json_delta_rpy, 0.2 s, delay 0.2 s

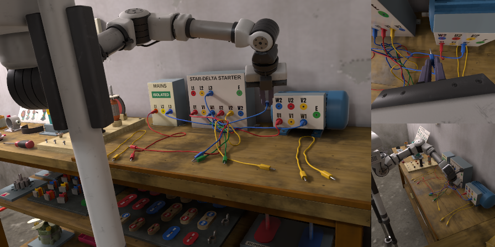R 657 -428 141, 50 -1 -86, -2 -100 0, 10. Base. Camera -287 -426 343, 93 26 -26, 24 -97 -11

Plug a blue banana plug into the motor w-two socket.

{"arm": {"position": {"x": 1.4, "y": -2.1, "z": -9.3}, "rotation": {"roll": -0.3, "pitch": -0.2, "yaw": -3.1}, "grip": 0.00}}
